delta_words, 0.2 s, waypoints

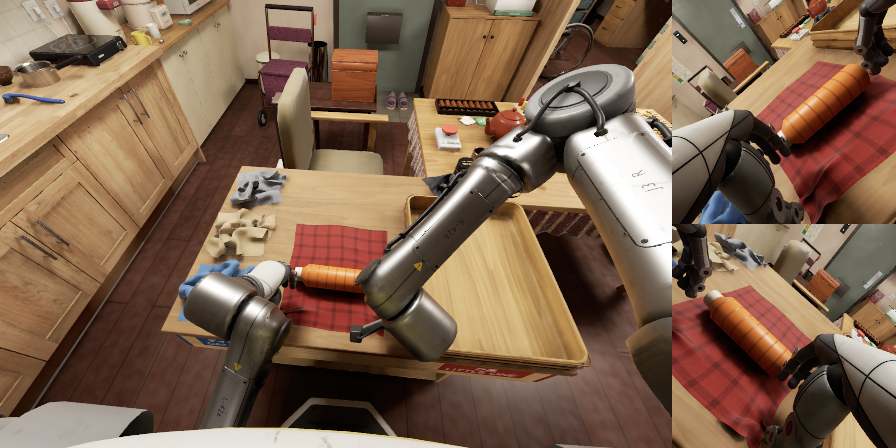R 94 582 239, 0 100 0, -6 0 100, 57, tips 13 14 134, 25 87 136, 6 87 135, -11 87 131. L -121 582 259, 0 100 0, -26 0 -96, 57, tips 13 -14 134, 25 -88 136, 7 -87 135, -12 -87 131. Base. Camera 642, 0 77 63, 100 0 0

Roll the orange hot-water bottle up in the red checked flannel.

R left 1 down 2 away 1 ccw 4 close 2t500501501i500499500m501500500r500500500 L right 2 down 3 cw 4 close 1t500499500i500501499m500500500r500500500 B500500500
